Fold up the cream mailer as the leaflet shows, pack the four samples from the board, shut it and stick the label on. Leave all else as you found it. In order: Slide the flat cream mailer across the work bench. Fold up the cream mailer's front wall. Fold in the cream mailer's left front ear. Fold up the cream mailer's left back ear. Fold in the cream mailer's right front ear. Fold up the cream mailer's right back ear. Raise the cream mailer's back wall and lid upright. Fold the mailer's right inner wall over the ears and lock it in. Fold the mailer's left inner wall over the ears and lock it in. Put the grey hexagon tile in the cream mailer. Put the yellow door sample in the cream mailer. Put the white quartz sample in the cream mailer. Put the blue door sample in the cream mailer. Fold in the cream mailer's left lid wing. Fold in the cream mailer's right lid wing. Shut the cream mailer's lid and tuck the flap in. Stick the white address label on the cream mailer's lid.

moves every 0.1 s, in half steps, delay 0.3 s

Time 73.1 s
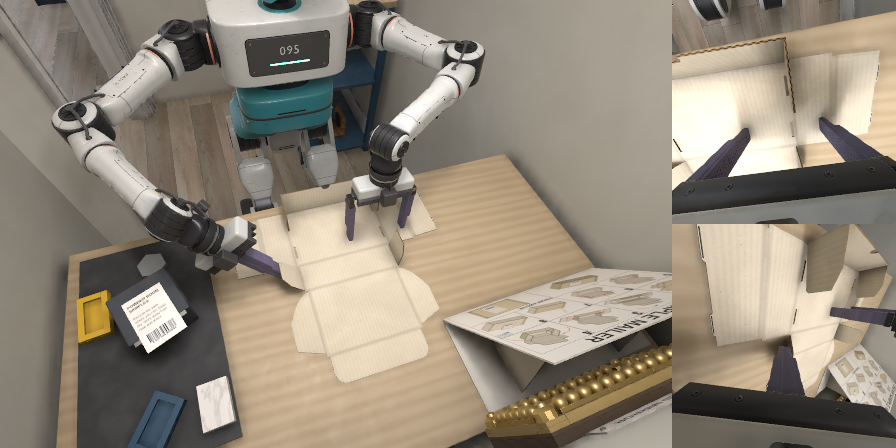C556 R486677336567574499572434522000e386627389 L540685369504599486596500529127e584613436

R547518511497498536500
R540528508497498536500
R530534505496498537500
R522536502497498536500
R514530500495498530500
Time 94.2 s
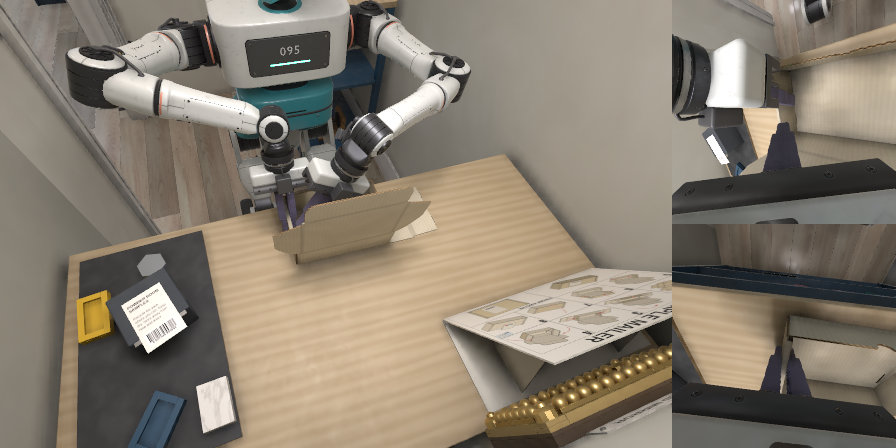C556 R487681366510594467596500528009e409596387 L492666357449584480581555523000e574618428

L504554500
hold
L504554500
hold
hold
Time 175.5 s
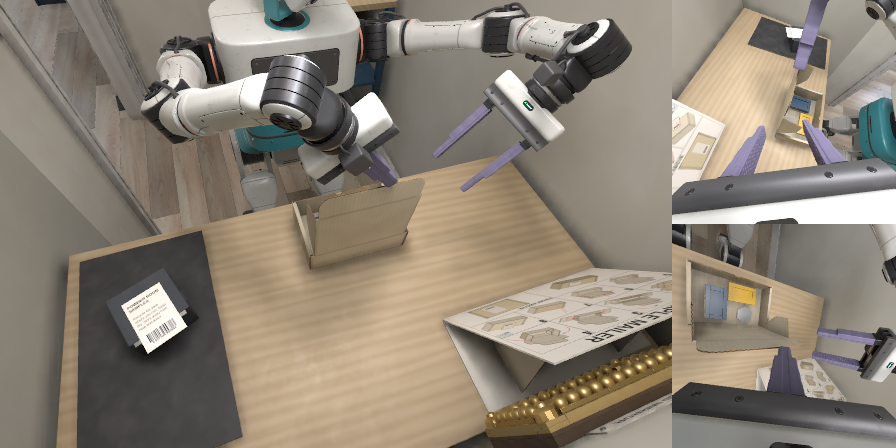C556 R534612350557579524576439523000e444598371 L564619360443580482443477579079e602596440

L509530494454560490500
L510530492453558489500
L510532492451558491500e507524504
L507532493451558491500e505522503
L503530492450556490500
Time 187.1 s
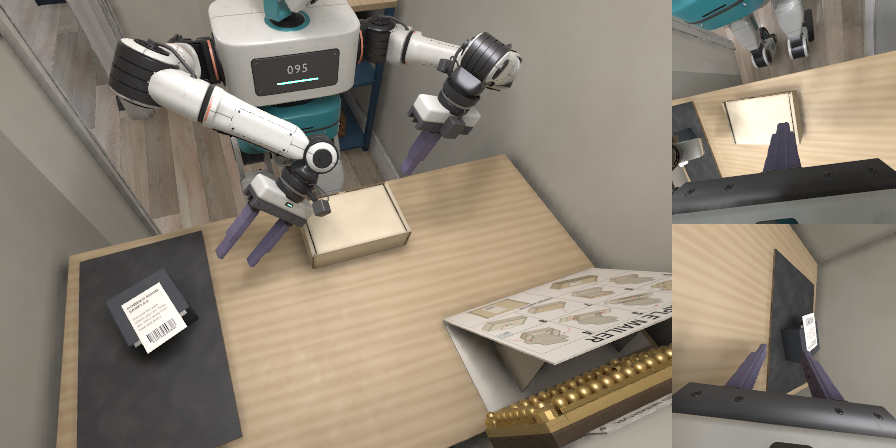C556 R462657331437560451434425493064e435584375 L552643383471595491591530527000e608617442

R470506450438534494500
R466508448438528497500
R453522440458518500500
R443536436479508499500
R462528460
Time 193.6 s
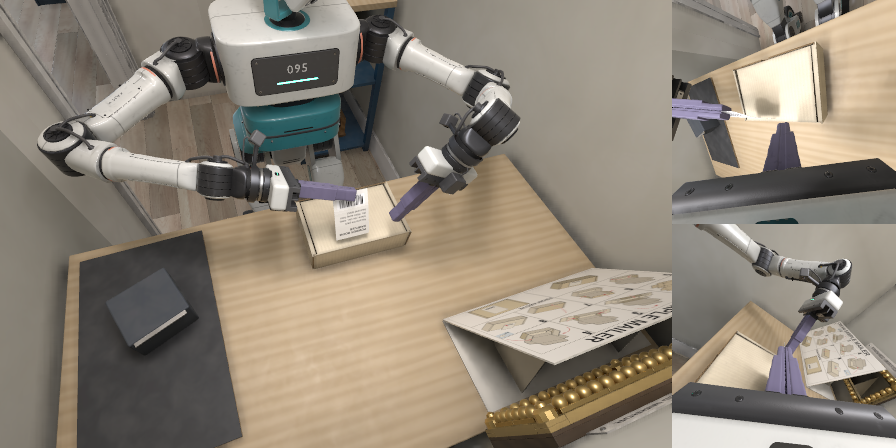C556 R522640363596527512525450417000e385627375 L545653358452587486583550525000e602625431

R502502501500498500500
hold
R500502500
hold
hold
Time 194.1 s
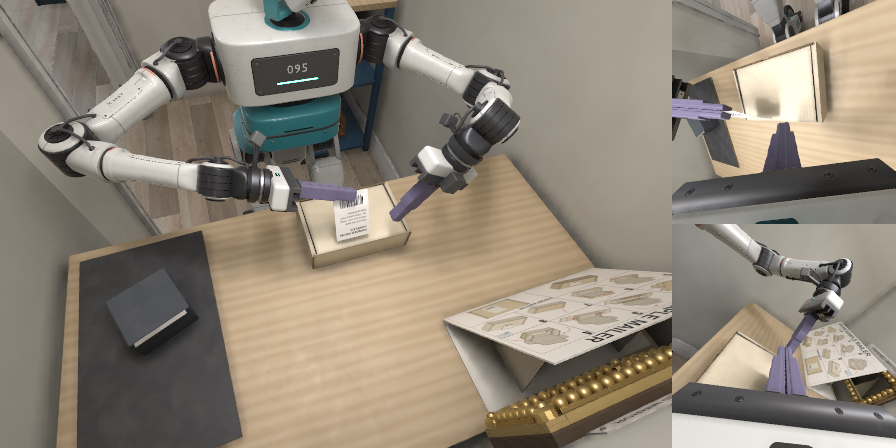C556 R522641363595527513525450417000e386627375 L545653358452587485583550525000e602625431

R498516503
R498530511500502500500
R492536528
R487536544 L494502499
R486538541 L463510496
R489538533 L430520492
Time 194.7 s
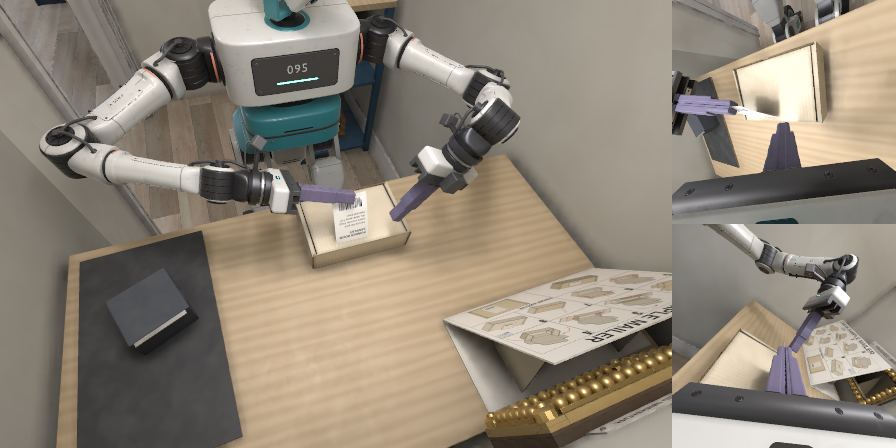C556 R522645365596527512525450417000e385628375 L545653358452587485583550525000e602625431

R491542525 L414524491
R494542517 L417526493
R498540511 L433542505
R499534506 L451556514e499524502
R501520503 L475550510
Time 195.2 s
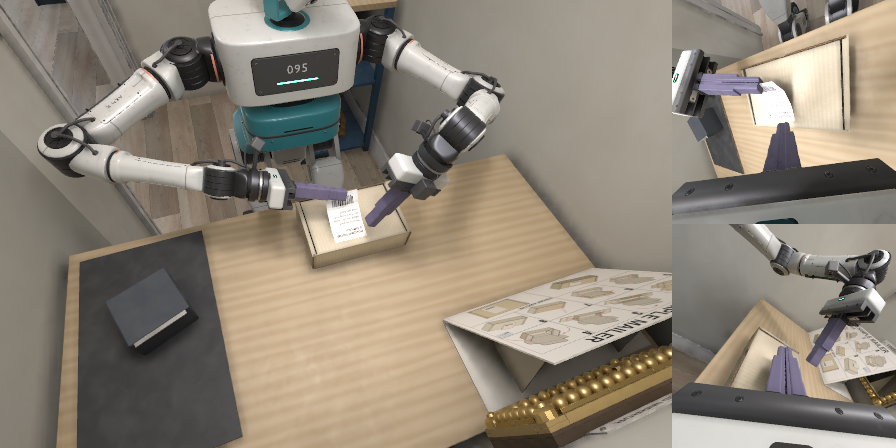C556 R519656374596527512524450417000e381632379 L530657356453587486583549525000e598627427

R500506500500500500515 L493536503
L502520501
L502512501
hold
hold
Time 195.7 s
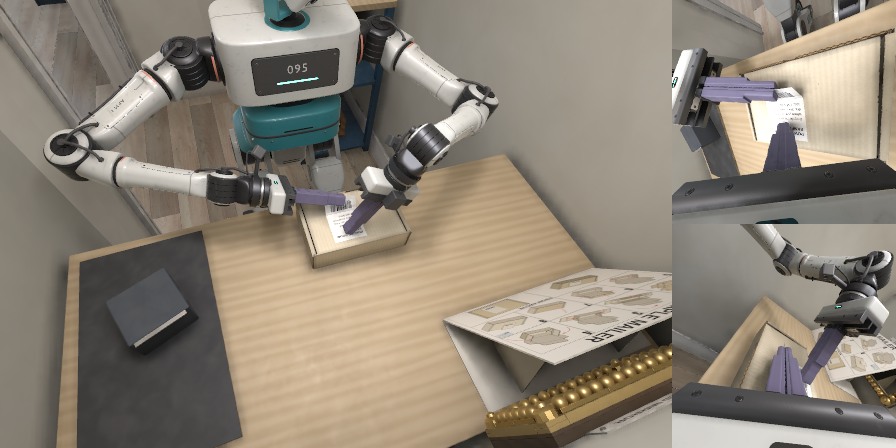C556 R519662376596527512525450417000e380636379 L521668358452587485583550525000e596632425

hold
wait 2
R498498499
R480492497
R459484493e465492525
R440476491
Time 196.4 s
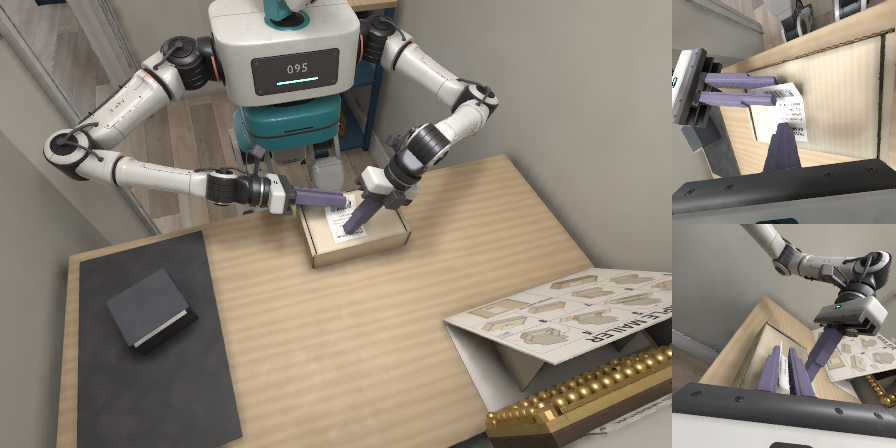C556 R518662376596527512525450417015e380636380 L521668358452586485583550525000e596632426

R430470484499500502535 L502508501
R426474471 L502496501
R429480456500498504500 L502484501502500497520
R430482449499498509500 L502484501504500486500
R434482452499500513500 L502492501507500474500
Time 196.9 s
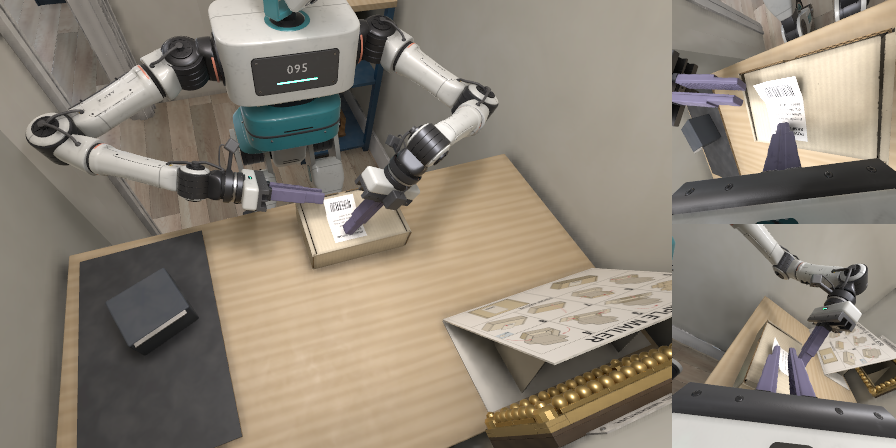C556 R504656373595528512525450417015e370634388 L521668358452586485583550525000e596632426

R458490469 L503498499508500468500
R487498490 L504500500508500468500
L504500500508498468500
L503498502508498465500
L503496502508500465500
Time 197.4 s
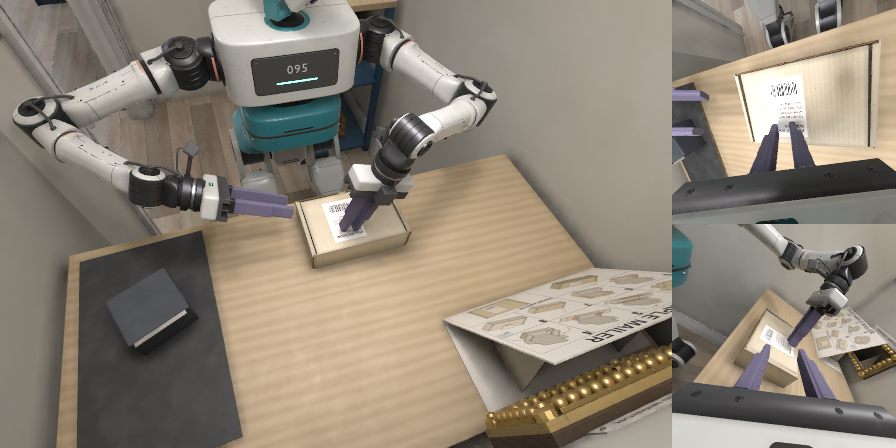C556 R488652362593535512529451418050e363630396 L521665358470595490591531527020e591625419

L502500501507500469500
L503520499504500482500
L502536501
L501528503
L500506504
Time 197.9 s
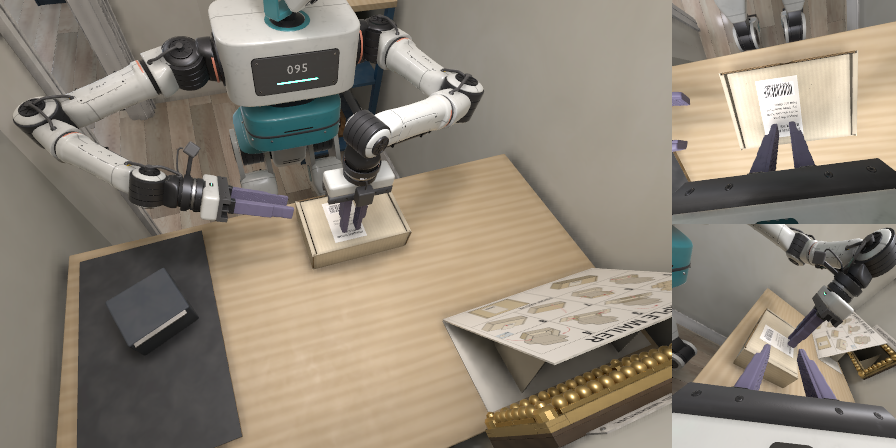C556 R488652362593535512529451418050e363630395 L522666359500600497596501529020e577615410

L496494514
L492482528
L488486538e516478512
L485506543e518478513
L491520530e512496507
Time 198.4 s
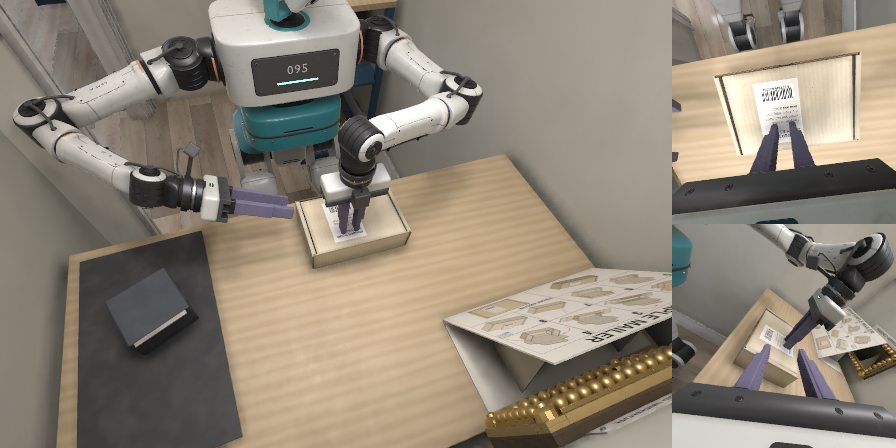C556 R489652362593535512529451418050e363630395 L522668361501600497596500529020e577616410

L496522510e505504503
Re500494500 L499514502e503504502
L498506503e503504502
L496492514e502498501
L491478525
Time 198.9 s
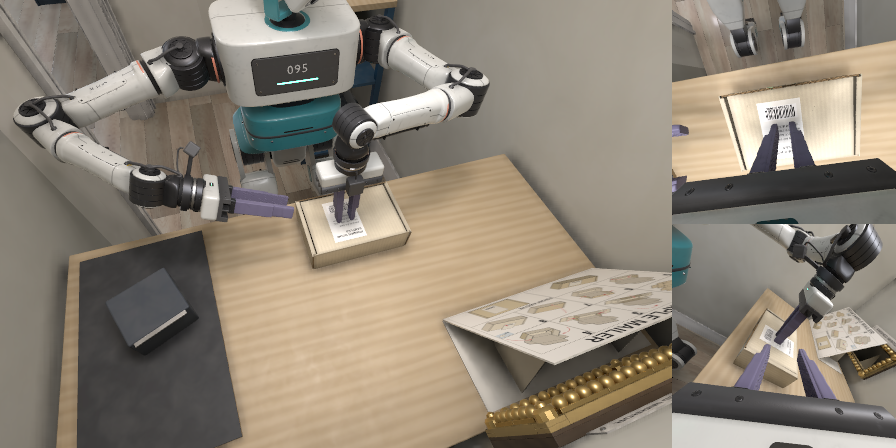C556 R488652362593535512529451418050e363630395 L519669368501600496596500529020e580613412

L488482538
L487502544
L492520528
L496528510
L500522500
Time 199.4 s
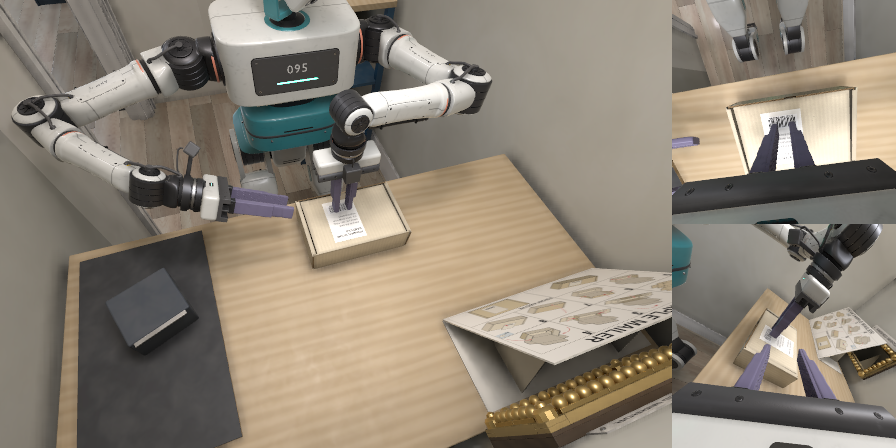C556 R488652362593535512529451418050e363629395 L517666375501600497596500529020e581612413

L499508497
L501482498
L504452500499500502530
L529440506497500505500
L558450513496500510500
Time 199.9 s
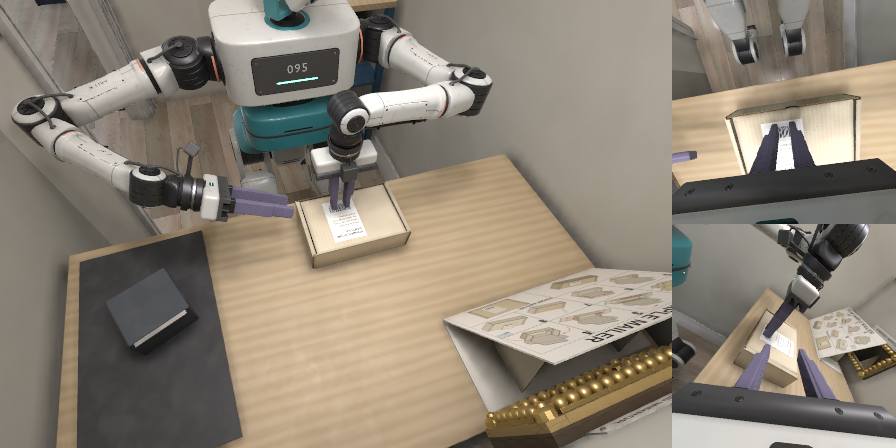C556 R488652362593535512529451418050e363629395 L517669377501600497596500529020e582613413

L572456517497500512500
L571456518497500512500
L569456517497500512500
R500500500 L571456518497500512500
L572456517497500512500
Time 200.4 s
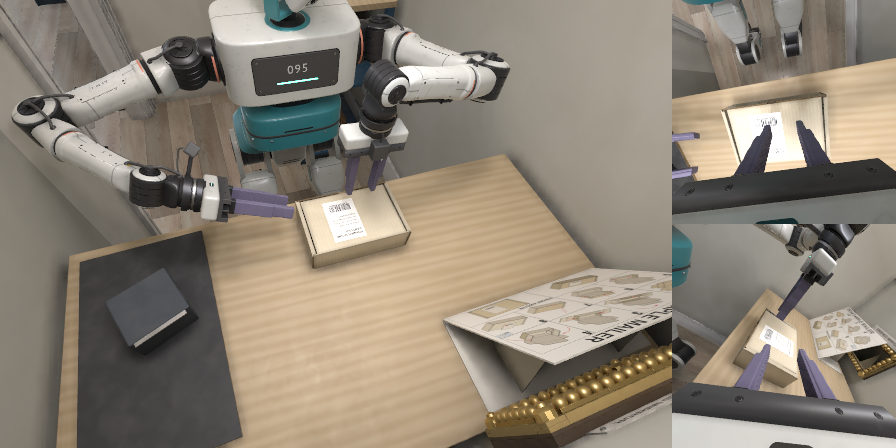C556 R489652362593535512529451418050e363629395 L529655380493600494595508529050e592610422

L566458515497500512500
L539476510
L512494503
hold
hold
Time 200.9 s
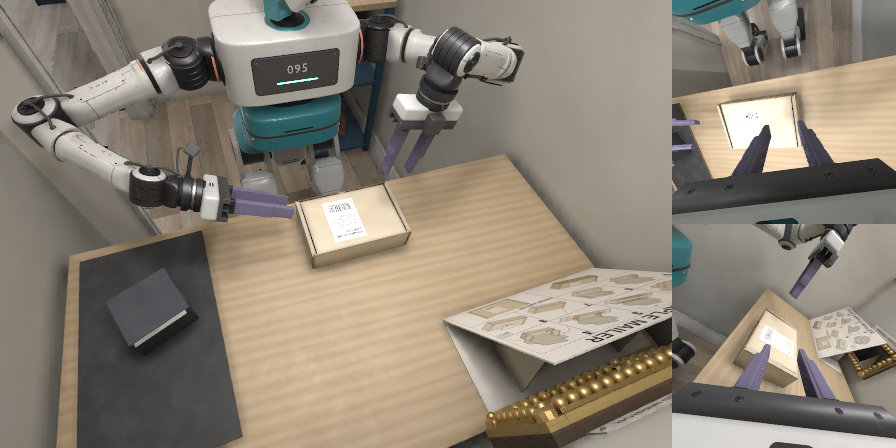C556 R489652362593535512529451418050e363629395 L548643384481598490593521529050e606611439

hold
hold
hold
hold
hold
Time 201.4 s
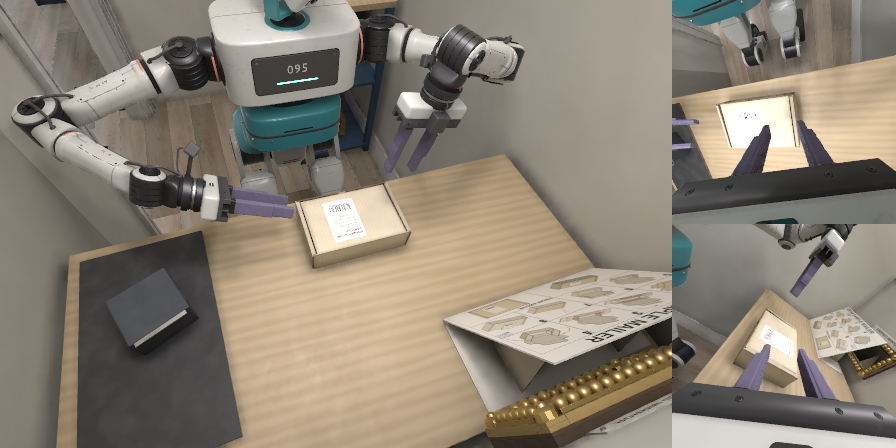C556 R489652362593535512529451418050e363629395 L548643384481598491594521529050e606611440

hold
hold
hold
hold
hold
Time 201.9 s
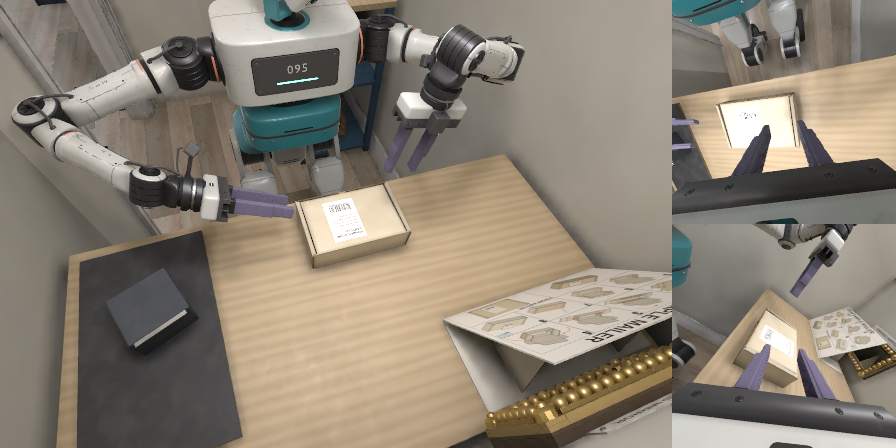C556 R488652362593535512529451418050e363629395 L548643384481598491594520529050e606611440

done
